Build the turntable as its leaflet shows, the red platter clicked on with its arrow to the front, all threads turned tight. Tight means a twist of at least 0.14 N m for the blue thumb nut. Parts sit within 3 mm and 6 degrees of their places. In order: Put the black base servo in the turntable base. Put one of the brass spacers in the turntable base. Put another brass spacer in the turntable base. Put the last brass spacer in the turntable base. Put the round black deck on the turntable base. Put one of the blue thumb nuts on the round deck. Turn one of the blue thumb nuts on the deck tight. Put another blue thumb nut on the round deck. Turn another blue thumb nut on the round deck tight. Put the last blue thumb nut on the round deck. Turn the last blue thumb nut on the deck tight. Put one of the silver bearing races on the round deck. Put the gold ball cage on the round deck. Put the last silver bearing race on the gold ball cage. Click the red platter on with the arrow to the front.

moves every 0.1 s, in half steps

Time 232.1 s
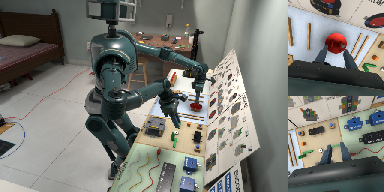C529 R547656456541590487469500405027e477597406 L592676548500600501471501404048e541615603

L502552501
L500544500
L500530500
L500516500
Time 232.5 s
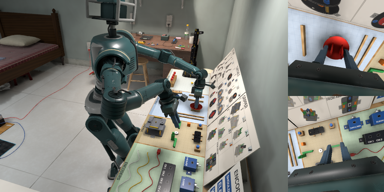C529 R547656456541590487469500405027e477597406 L592685548500600501469501405048e540619601

hold
hold
L502500501500500500474
hold
L500500500
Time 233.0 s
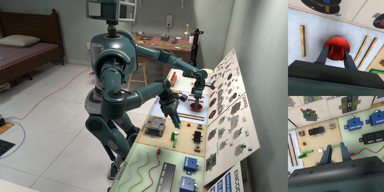C529 R547656456541590487469500405027e477597406 L592685548500600501469501405039e540619601

hold
hold
hold
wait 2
L500478500
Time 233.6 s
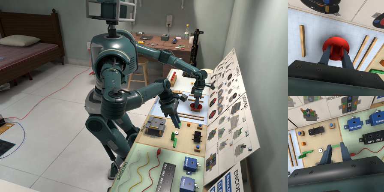C529 R547656456541590487469500405027e477597406 L592685548500600501469501405032e540619601

L500454500500502500500
L500448500500512500500
L500452500500526500500
L497452501500534500500
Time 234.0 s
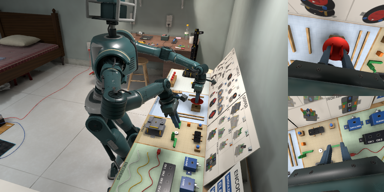C529 R547656456541590487469500405027e477597406 L592674548501600501457501410032e541615603

L491450504500536500500
L478458510500536500500
L469468517500536500500
L467480518500536500500
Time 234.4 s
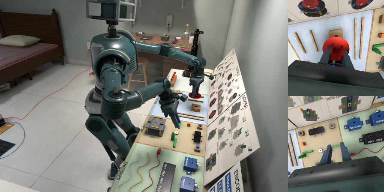C529 R547656456541590487469500405027e477597406 L587666550501600501434501425032e541611610

L467490518499536502500
L464496518499536502500
L460498521500536500500
L454498524502536501500
